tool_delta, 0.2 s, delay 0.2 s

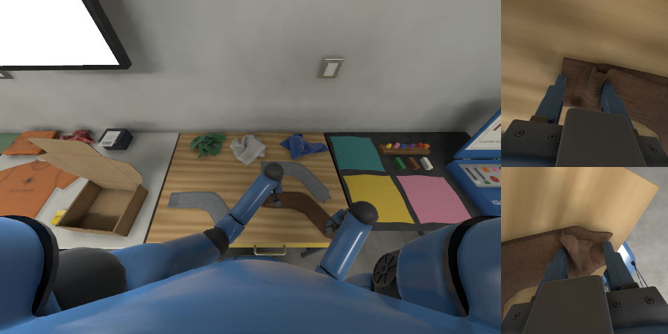R 364 752 179, 0 100 0, 55 0 -84, 51. L 86 752 332, 0 100 0, 100 0 3, 51. Base. Head 0 56. Camera 1572, 0 83 56, 100 0 0

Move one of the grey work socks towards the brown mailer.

R528503476503510500500 L506500477500505501500 B500500500
